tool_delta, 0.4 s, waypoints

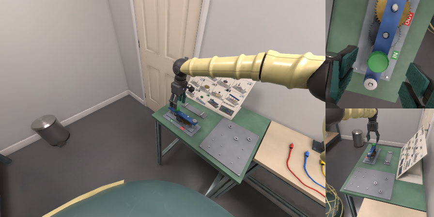R 93 501 582, 0 100 0, -70 0 -71, 70. Camera 641, 0 69 73, 100 0 0

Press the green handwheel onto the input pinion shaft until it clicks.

R527540428500500500500
